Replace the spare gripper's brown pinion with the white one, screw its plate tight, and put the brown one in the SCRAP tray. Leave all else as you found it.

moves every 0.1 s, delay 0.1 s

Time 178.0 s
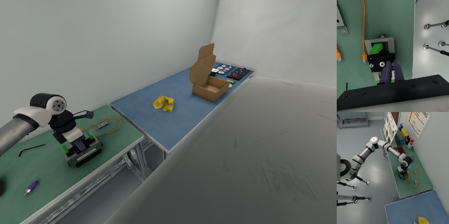C539 R406617328501600501568500427009e397571238

R501500500500561500500e499511504
R501500500500561500500
R501500500500561500500e501494502
R500500500500561500500
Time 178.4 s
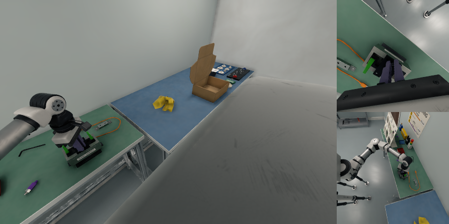C539 R406617328501600500492500400009e397573239

R500500500500561500500
R500500500500560500500
R500500500500560500500
R500500500500557500510
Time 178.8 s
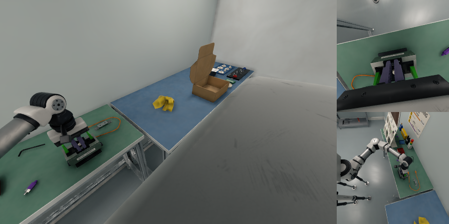C539 R406617328500600499420500439009e397573239

R500500500500538500507
hold
hold
R501500500500500500500
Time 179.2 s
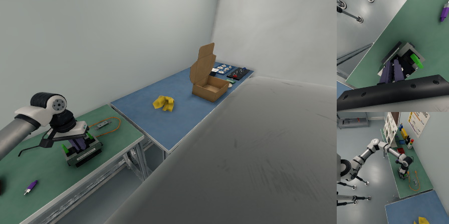C539 R406617328500600499402500479009e396574239

hold
R500500500
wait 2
R500500500500477500500
R500500500500453500500
